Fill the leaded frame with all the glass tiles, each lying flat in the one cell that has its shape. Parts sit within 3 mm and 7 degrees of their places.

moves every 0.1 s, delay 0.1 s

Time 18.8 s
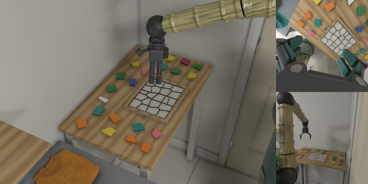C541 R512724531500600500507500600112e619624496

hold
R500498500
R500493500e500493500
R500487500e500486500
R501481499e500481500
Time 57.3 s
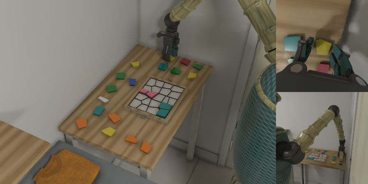C541 R540787655501600500564500577061e593638597

R500502499
hold
hold
R500500500500500500486
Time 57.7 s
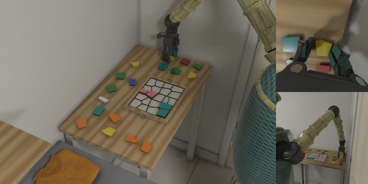C541 R540788654500600500564500577061e593639597

hold
hold
hold
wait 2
R500490499
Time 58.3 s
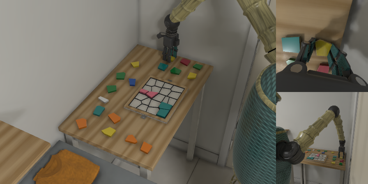C541 R540788655500600500564500577049e593639597

R499481498500501500500
R497479490500505500500
R494483480500510500500
R489487468500516500500
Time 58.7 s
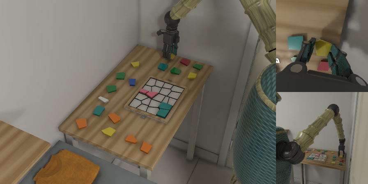C541 R539782653500600500566500575049e594634594

R484489458500522500500
R482493448500527500500
R480495442500530500500
R479498439500531500500
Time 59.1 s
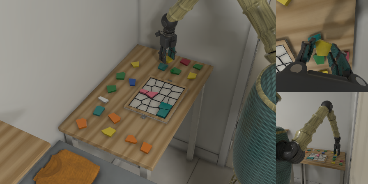C541 R534778638500600500584500555049e584627579

R478502438499532500500
R478504438499532500500
R480505441499531500500
R482505447500528500500
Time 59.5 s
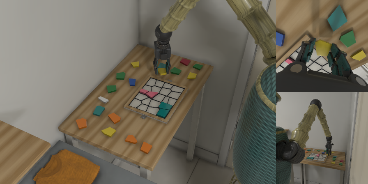C541 R524779608500600500600500503049e569623554

R484504455500524500500
R488504465499518500500
R492503477499512500500
R496501489499506500500
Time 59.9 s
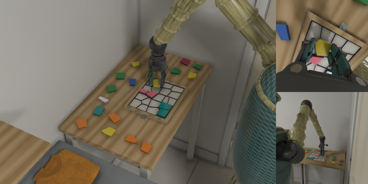C541 R517781588501600501594499466049e559624534

R499500496
hold
R500500500
hold
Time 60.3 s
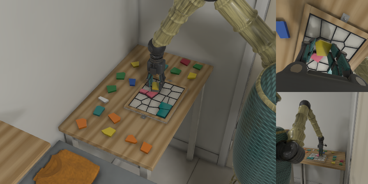C541 R516781585501600500592499461049e558624531

hold
R500504500
R500508500
R500510499
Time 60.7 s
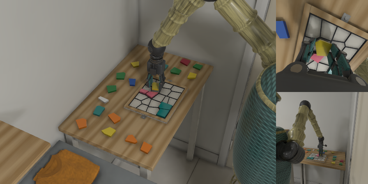C541 R516783585501600500592499461049e558625532

R500508499
R500506500
R500504500
hold
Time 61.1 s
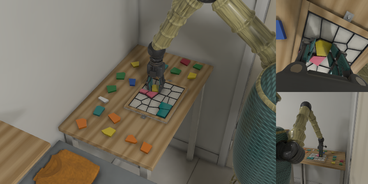C541 R516786585501600500592499461049e556627534

R500500500501500500506
hold
hold
hold
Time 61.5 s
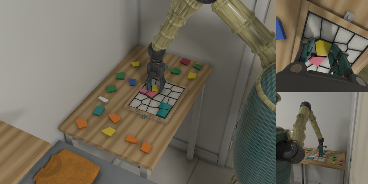C541 R516786585501600500592499461055e556627533

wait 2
R500493499
R501486500500500500503
R507484505
R514487511
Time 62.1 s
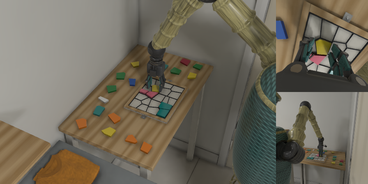C541 R516784585501600500592499461058e557625532

R523490518499502500500
R530492524499503500500
R537494529500503500500
R542497533500503500500
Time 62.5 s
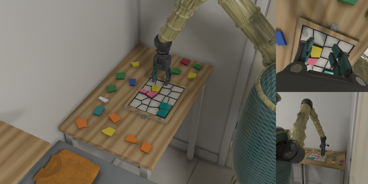C541 R526779592501600500591499459058e564621537

R545499536500504500500
R548500538500504500500
R549501539500504500500
R549503538501504499500
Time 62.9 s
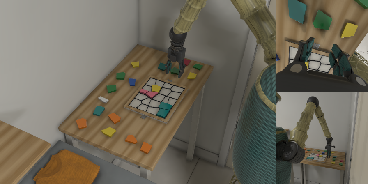C541 R545778608500600499589500454058e574617552

R547506537501504499500
R543507534500504499500
R538508530500503500500
R533507526501503500500
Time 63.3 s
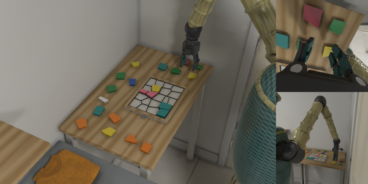C541 R564780623500600499586500450058e585618568

R525506519
R516504513500501499500
R508501506
hold
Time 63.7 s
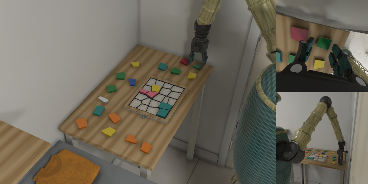C541 R577783634500600499584500446058e592620577

hold
hold
R499500500
hold
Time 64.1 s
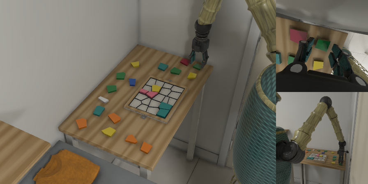C541 R578783634500600499584499446058e592620577

hold
hold
R500505499
R500510500
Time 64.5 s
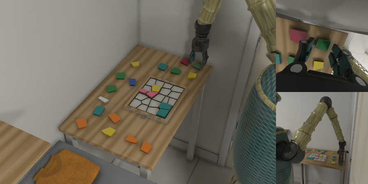C541 R578783634500600499584499446058e592620577

R500511500
R500509500
R500505499
R500502499
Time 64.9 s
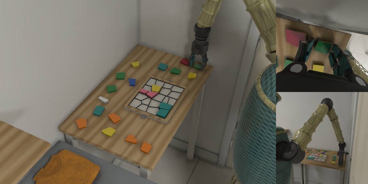C541 R578788634500600499584499446058e591623580

R500501500
R500501500501500500487
hold
R500499499
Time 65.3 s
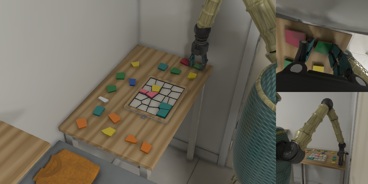C541 R578789634500600500584500446052e591624581

hold
R500499500500500500497
hold
R500500500500500500496
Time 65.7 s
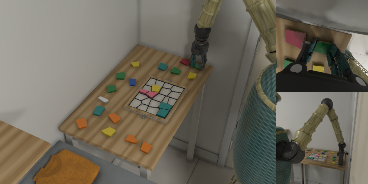C541 R578788634500600500584500446046e591624580

R500500499500500500508
hold
hold
R500499500
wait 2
R500491499
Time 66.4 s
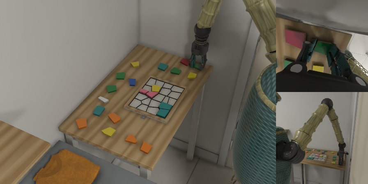C541 R578788634500600500584500446046e591624581

R500482499
R497480497500495500500
R494483494500489500500
R491488492500482500500
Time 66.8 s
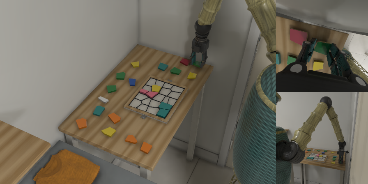C541 R578784634500600500585500447046e592620577

R489491490500477500500
R487493487500471500500
R484495484500466500500
R482498482500462500500
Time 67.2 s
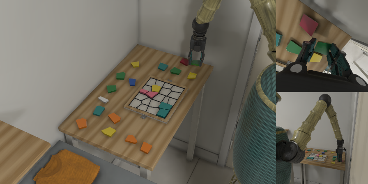C541 R573778629500600500598500482046e596616574

R480500481500458500500
R479500480500456500500
R478499479500453500500
R477499478500451500500
